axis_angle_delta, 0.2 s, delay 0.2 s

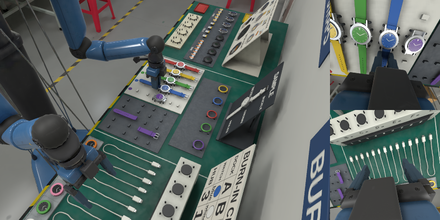R 525 -229 192, 39 0 -92, -2 -100 0, 94. L 376 338 19, 1 0 -100, 6 -100 0, 19. Camera 797 -383 858, -29 56 -78, 88 48 2

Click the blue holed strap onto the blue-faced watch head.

right position: 0.2 0.2 -0.1; rotation: -0.63 0.78 0.02 0.2
left position: 0.0 0.0 0.3; rotation: -0.65 0.76 0.00 0.4; gripper: 0.0
